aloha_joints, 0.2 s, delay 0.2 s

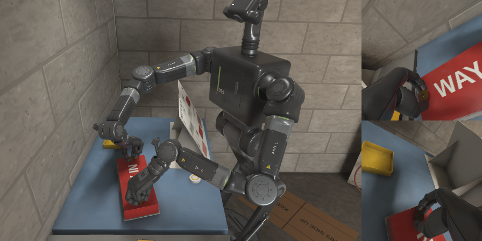R joints 80 10 -104 56 102 -107 -162, 456 -126 62, 0 0 -100, -87 -49 0, 19, tips 14 29 124, 24 64 125, 5 62 125, -10 43 56, -22 42 50. L joints 36 26 -45 102 19 -79 41, 506 118 63, 0 0 -100, -100 10 0, 20, tips 14 -29 124, 24 -63 125, 6 -64 125, -10 -42 56, -22 -42 51. Torso joints 387. Base. Camera 707 760 750, -42 -77 -49, -88 47 3
[0.623, 0.455, -0.794, 1.777, 0.338, -1.387, 0.724, 0.20, 0.014, -0.029, 0.124, 0.024, -0.063, 0.125, 0.006, -0.064, 0.125, -0.010, -0.042, 0.056, -0.022, -0.042, 0.051, 1.396, 0.170, -1.823, 0.984, 1.775, -1.859, -2.827, 0.20, 0.014, 0.029, 0.124, 0.024, 0.064, 0.125, 0.005, 0.062, 0.125, -0.010, 0.043, 0.056, -0.022, 0.042, 0.050, 0.387, 0.000, 0.000, 0.000]

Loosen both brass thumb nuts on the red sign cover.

[0.669, 0.545, -0.814, 1.732, 0.631, -1.198, 0.347, 0.28, 0.014, -0.025, 0.124, 0.024, -0.069, 0.125, 0.006, -0.069, 0.125, -0.011, -0.042, 0.057, -0.022, -0.042, 0.051, 1.359, 0.212, -1.735, 0.922, 1.871, -1.825, -2.563, 0.29, 0.015, 0.023, 0.124, 0.023, 0.070, 0.125, 0.005, 0.068, 0.125, -0.010, 0.042, 0.057, -0.022, 0.042, 0.051, 0.387, 0.000, 0.000, 0.000]
